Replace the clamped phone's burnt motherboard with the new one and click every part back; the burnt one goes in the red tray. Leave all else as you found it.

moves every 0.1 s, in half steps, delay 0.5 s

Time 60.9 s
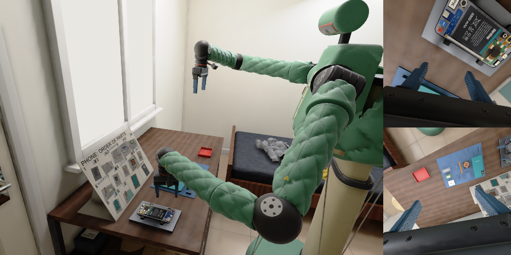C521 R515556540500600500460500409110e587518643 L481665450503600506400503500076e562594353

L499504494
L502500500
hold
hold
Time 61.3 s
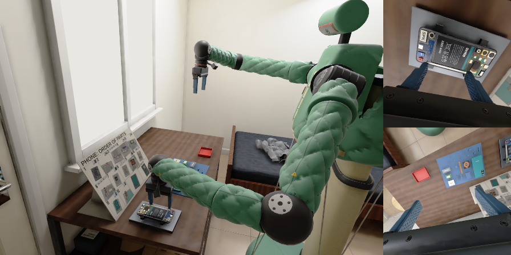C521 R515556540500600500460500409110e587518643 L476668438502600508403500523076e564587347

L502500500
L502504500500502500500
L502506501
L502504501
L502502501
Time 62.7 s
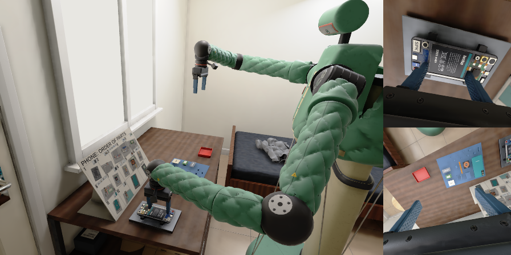C521 R515556540500600500460500409110e587518643 L475672436502600508404500527076e564588347

L502482501
L502468501
L504464501
L504466507
L503474532
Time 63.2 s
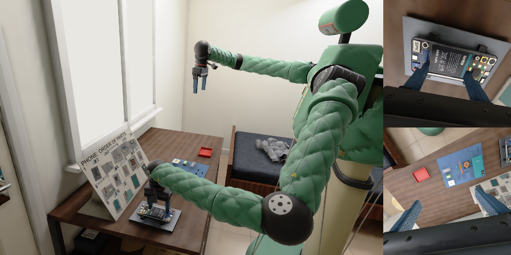C521 R515556540500600500460500409110e587518643 L475672436503600508404500527071e564588347

L506484560
L509492580498502500500
L510492592
L510494596
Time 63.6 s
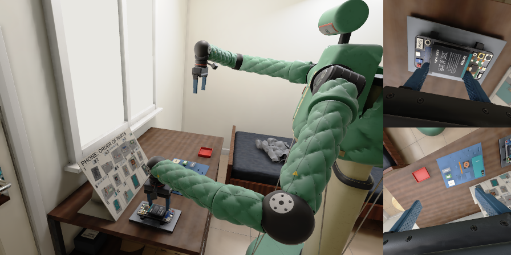C521 R515556540500600500460500409110e587518643 L475667436502600508404500527071e564586345

L510496594
L510498594502502501500
L510500596
L510498592
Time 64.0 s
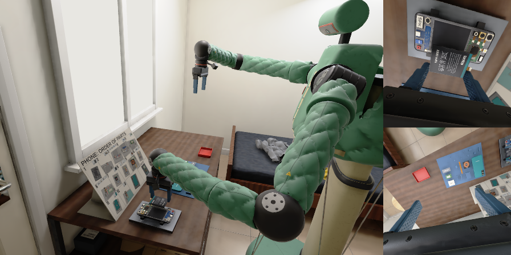C521 R515556540500600500460500409110e587518643 L476664448503600508404500528071e560590351

L510500596498502500500
L510502594
L510504596
L510506594
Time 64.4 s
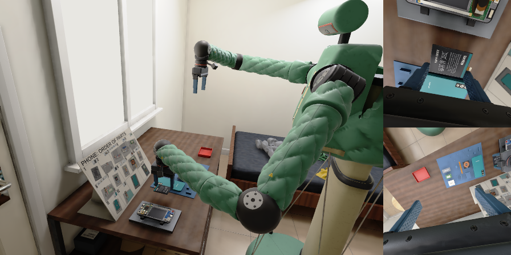C521 R515556540500600500460500409110e586518643 L477664469502600508404500529071e554599365

L510506594500502502500
L509512590
L509516580
L507524556502502500500
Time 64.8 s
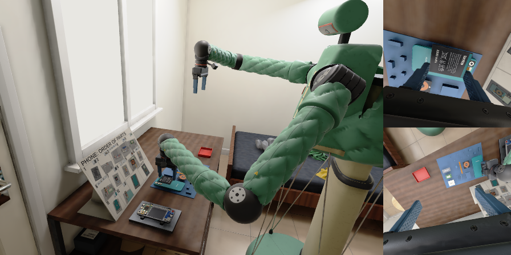C521 R515556540500600500460500409110e586518643 L478664490502600508404500530071e549607381

L505528528
L502520510
L503510503
hold
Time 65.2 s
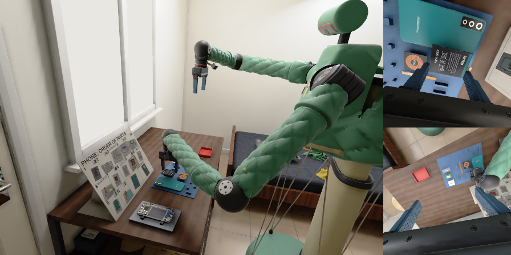C521 R515556540500600500460500409110e586518642 L480667511502600508405500530071e544613398

hold
hold
L502500501
L502502500498500500500
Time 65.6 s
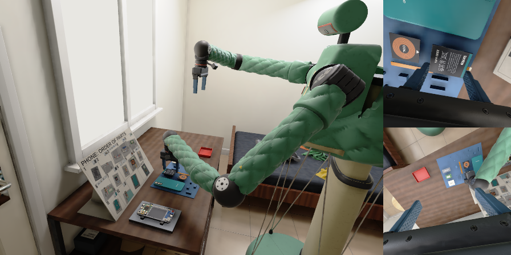C521 R515556540500600500460500409110e586518642 L480673519503600508405500531071e544616405

L504502499
L504498501500500500510
L504498501500500500505
L502498500
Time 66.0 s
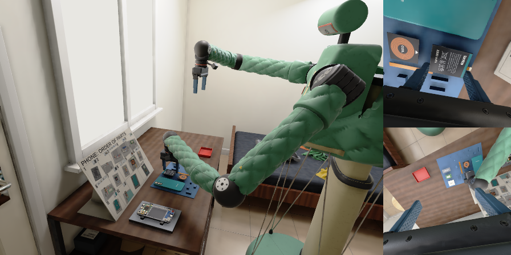C521 R515556540500600500460500409110e586518642 L480674519502600509405500531071e544616405

hold
L502494501
L502482501
L501470498
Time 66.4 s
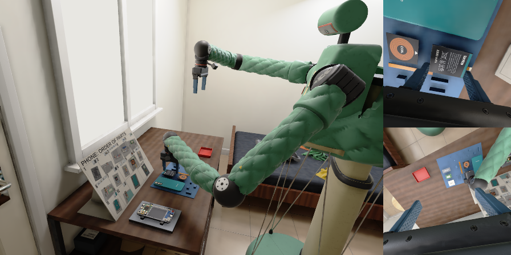C521 R515556540500600500460500409110e586518642 L480674519503600508405500531071e544616406

L494464477498500499500
L487466452497498497460
L477470429497498497460
L476480415497500497460
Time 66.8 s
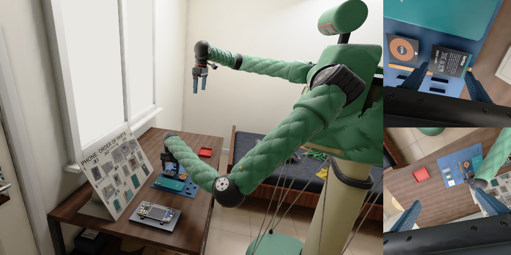C521 R515556540500600500460500409110e586518642 L480675519503600508405500531076e544616406

L472486408496500499460
L472488408495498497475
L473490410
L472494408497498497500
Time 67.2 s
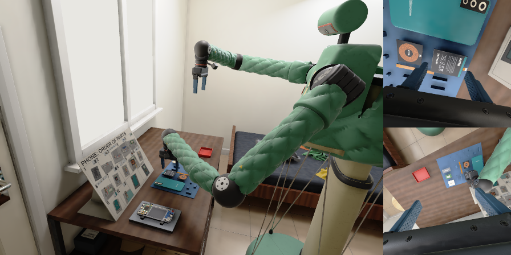C521 R515556540500600500460500409110e586518642 L479668513504600507405501531076e543613401

L472494408495500497500
L472494408495500497500
L472496410496498499500
L472498408496498499500
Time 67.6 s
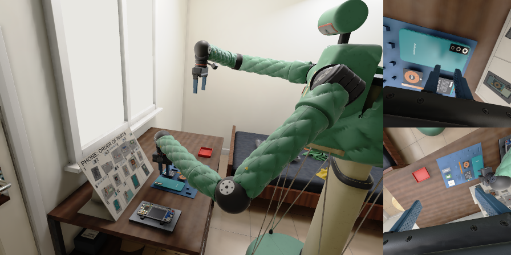C521 R515556540500600500460500409110e586518642 L472665494506600504405504530017e544607389

L474498409497498497500
L474500409497498497500
L473502414495500497500
L476504424496500499500
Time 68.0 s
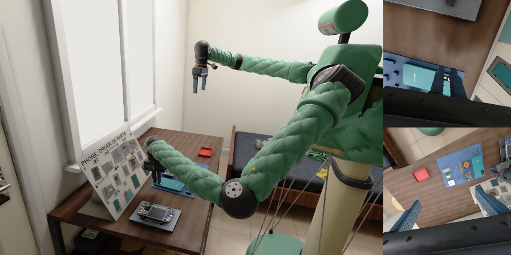C521 R515556540500600500460500409110e586518643 L466665473508600502405507529013e546601378

L481508439496498499500
L490512457496498499500
L497510478498500499500
L501506494
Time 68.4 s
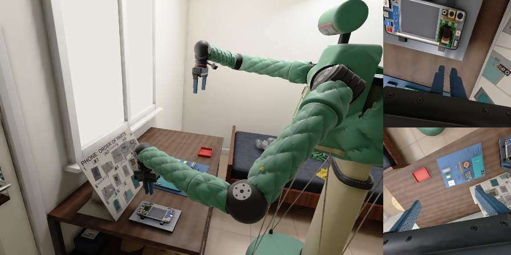C521 R515556540500600500460500409110e587518643 L460665453510599500404510528013e548596368

hold
L503498503
hold
hold
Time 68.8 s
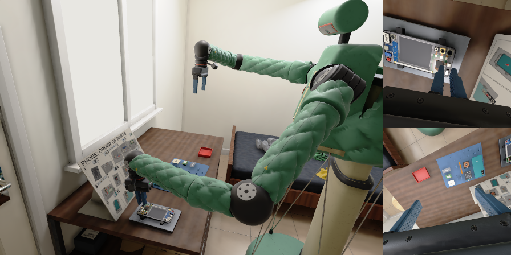C521 R515556540500600500460500409110e587518643 L455668439512599497404512527013e549593364

L502500501
L503506503
L504508501
L504508501
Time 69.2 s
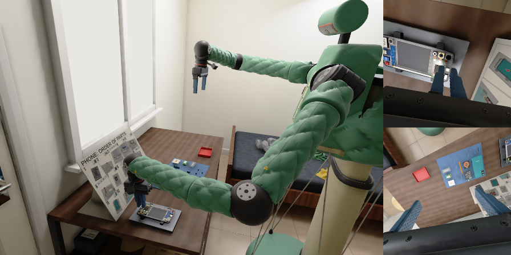C521 R515556540500600500460500409110e587518643 L455669438512599496405513527013e549593365

L502504500
hold
L502502500500500500497
hold
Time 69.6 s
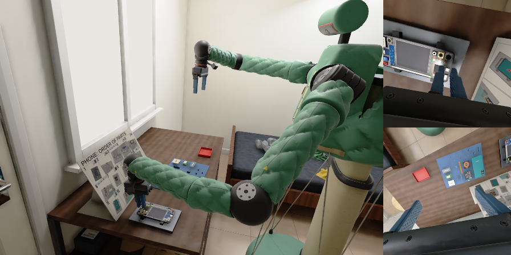C521 R515556540500600500460500409110e587518643 L455670438512599496405513527013e549594365

hold
hold
hold
hold
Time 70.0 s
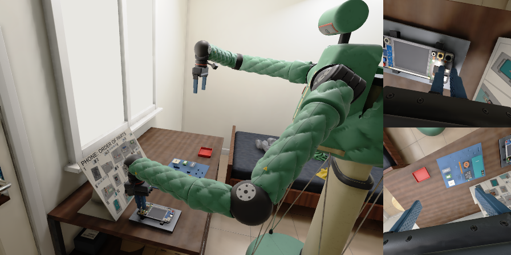C521 R515556540500600500460500409110e587518643 L455672438512599496405513527013e549594366

hold
L502502501500500502491
hold
hold
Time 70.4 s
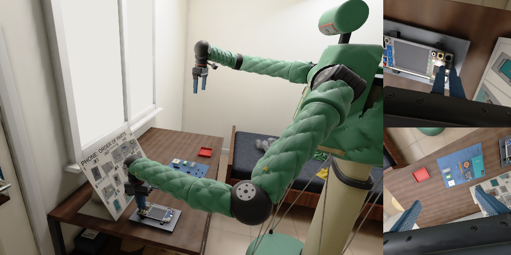C521 R515556540500600500460500409110e586518643 L455672438513599496405513527010e549594366

hold
hold
hold
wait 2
L502484500
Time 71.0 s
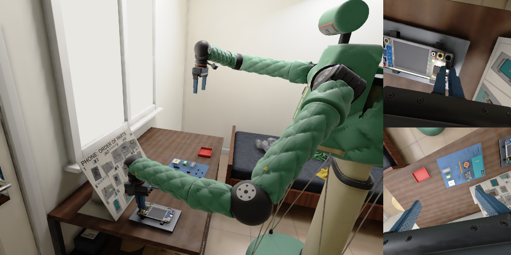C521 R515556540500600500460500409110e586518643 L455672438512599496405513527007e549594366

L504468501
L504460501
L508462506
L517472529
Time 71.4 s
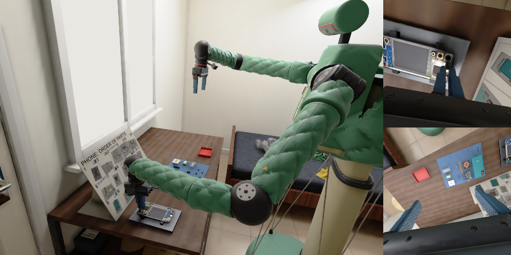C521 R515556540500600500460500409110e586518643 L455672438512599496405513527007e549594366

L529484555
L539492577
L544494590500502498500
L549494595
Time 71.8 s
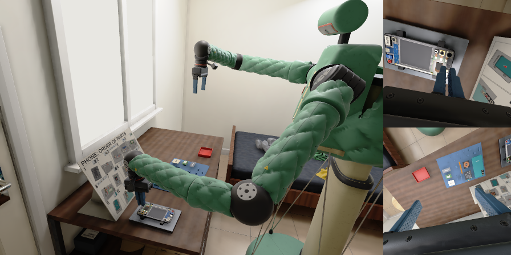C521 R514556540500600500459500409110e587518643 L455666438512599497405513527007e549592364

L551496593
L551498593
L551500595
L550500597500502500500
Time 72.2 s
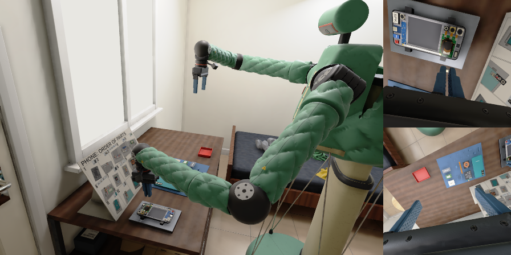C521 R515556540500600500460500409110e587518643 L462663452512599497405513527007e548594367

L549500595
L549500593
L550502597
L549504593500502502500
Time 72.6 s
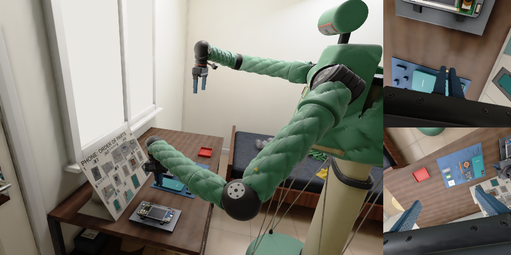C521 R515556540500600500460500409110e586518643 L472663473513599496405513528007e547600376

L551506593
L548508591
L546512592
L545518584500502500500
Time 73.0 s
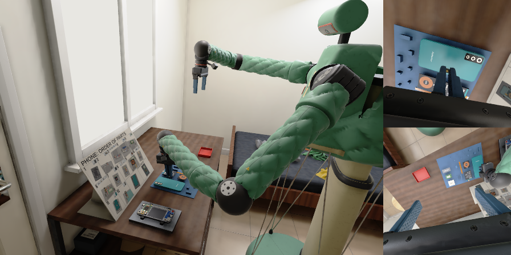C521 R515556540500600500460500409110e586518643 L482664494513599496405513529007e545608388

L537524569
L522534540
L507538511500500500500
L502526500
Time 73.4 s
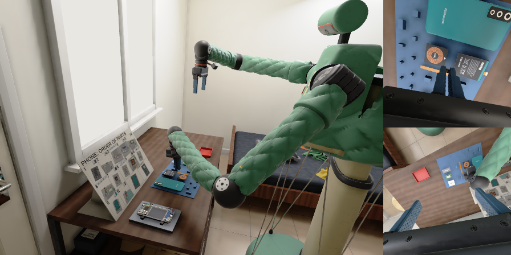C521 R515556540500600500460500409110e586518642 L492667515512599496405513530007e544614402

L502512500
hold
hold
hold
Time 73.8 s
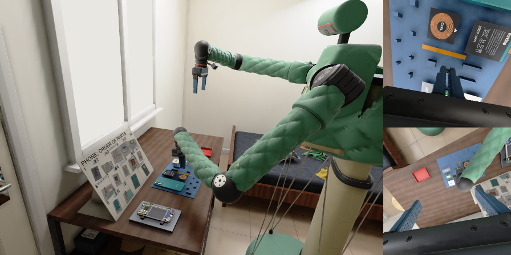C521 R515556540500600500460500409110e586518642 L498674527512599495406513530007e544619414

L502500501500502500500
L502502500
L502502500
L502498500500500500510
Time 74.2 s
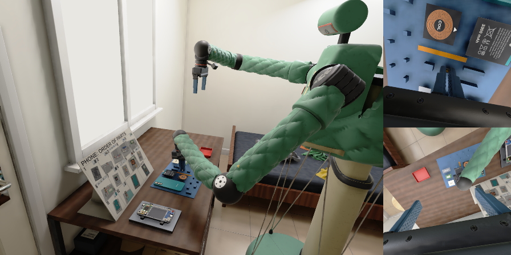C521 R515556540500600500460500409110e586518642 L498677527512599496406513530007e545620414

L502498501500500500506
L502498501
hold
L502496501
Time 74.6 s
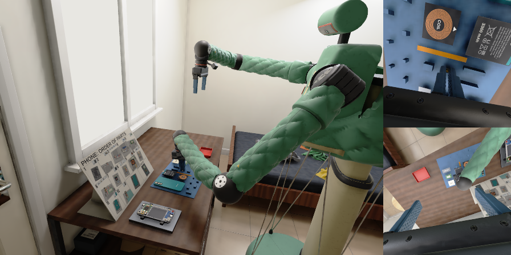C521 R515556540500600500460500409110e586518642 L498677527512599495406513531007e545620415

L502484501
L501470498500498500500
L497456486500490502500
L490452474499480502506
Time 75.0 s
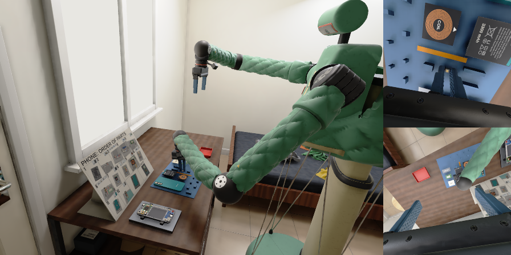C521 R515556540500600500460500409110e586518642 L498677527513599496406513531013e545620415

L478462452499472502500
L467476432499466502500
L463484420499462502500
L463488422499462502500
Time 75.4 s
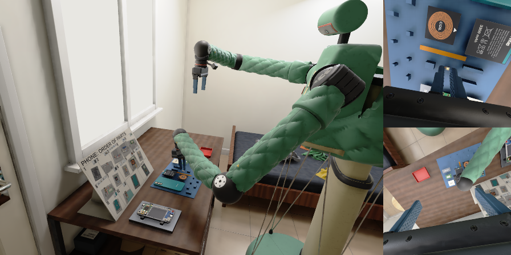C521 R515556540500600500460500409110e586518642 L498674526513599496405513530013e545620414

L464490424499462502500
L463492422497462505500
L463492422497464505500
L463494422499464502500
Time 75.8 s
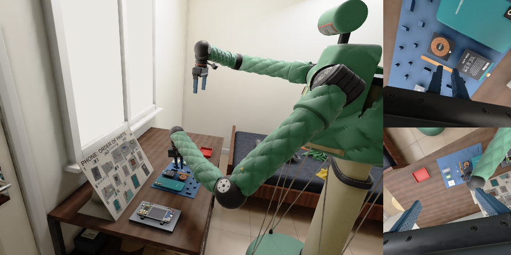C521 R515556540500600500460500409110e586518642 L492667514511599498401511507019e546618405

L463494422499464502500
L465496422497464503500
L463494422497462505500
L463496420499462504500
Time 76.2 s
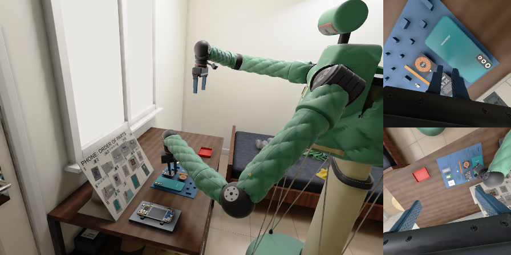C521 R515556540500600500460500409110e586518642 L484665497509600499403509478019e549616393

L463496422499462504500
L463496422497464503500
L461498421497464503500
L464498424499464504500
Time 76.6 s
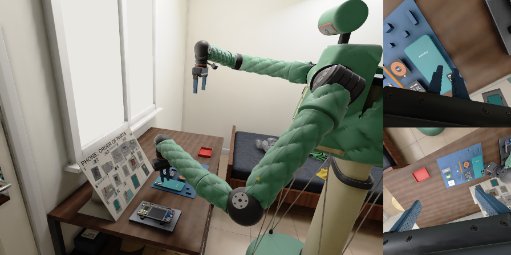C521 R515556540500600500460500409110e586518643 L475665479507600500412507452019e553613383

L462500419499462504500
L463500420499462504500
L463502422497462505500
L468504427497464503500
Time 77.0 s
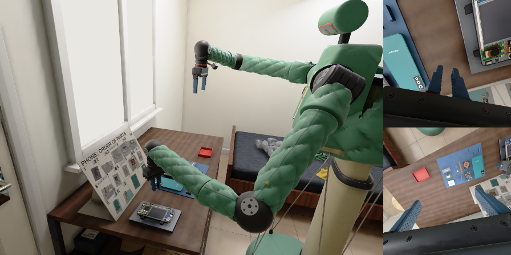C521 R515556540500600500460500409110e586518643 L466665461505600501430504429019e557611375

L474508442499470502500
L483510461499476502500
L491510480499486502500
L499506496
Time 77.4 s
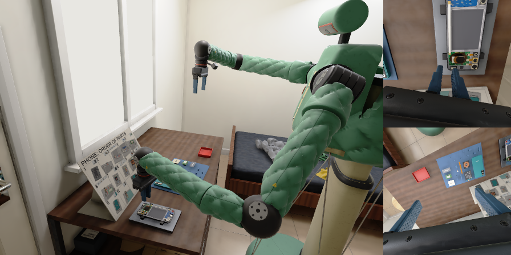C521 R515556540500600500460500409110e586518643 L458666444502600501453502412019e560609369

hold
hold
hold
L504500499
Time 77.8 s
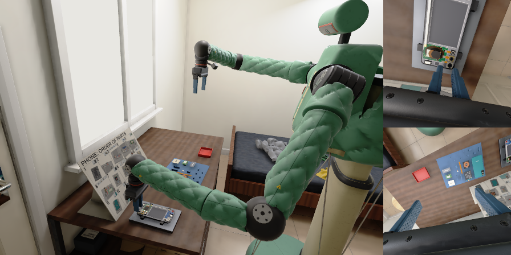C521 R515556540500600500460500409110e587518643 L452668432500600500473500404019e561608367

L504504499
L502506500
L502504500
L502502501
L502500501
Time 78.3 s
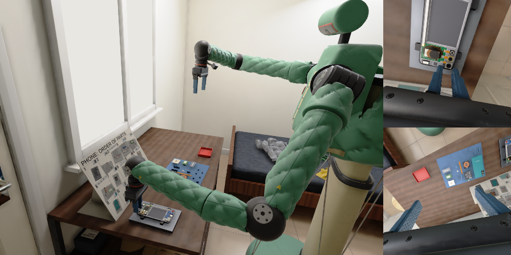C521 R515556540500600500460500409110e587518643 L452669432500600500473500404019e561608367

hold
hold
L504496499500500500481
hold
